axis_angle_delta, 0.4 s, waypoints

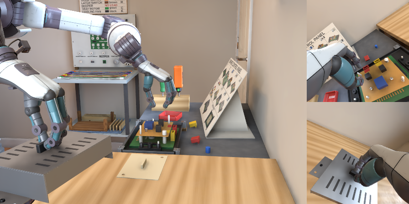R 580 -578 202, 6 -1 -100, 94 -34 6, 4, tips 21 48 153, 33 72 154, 9 73 154. L 712 87 106, 3 0 -100, -100 -1 -3, 29, tips 21 -33 153, 34 -83 154, 9 -83 154. Base. Camera 910 -1204 448, -16 95 -25, 99 16 -2

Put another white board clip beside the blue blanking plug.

right position: 0.0 0.0 0.1; rotation: 0.42 -0.90 0.15 0.1; gripper: 0.0; thumb: 0.4 2.9 -1.2; index: -0.3 -1.7 -0.7; middle: -0.1 -1.2 -0.5
left position: 3.4 -10.7 -1.5; rotation: 0.83 -0.55 0.08 0.5; gripper: 2.9; thumb: 0.0 0.1 -0.1; middle: 0.0 0.0 0.0
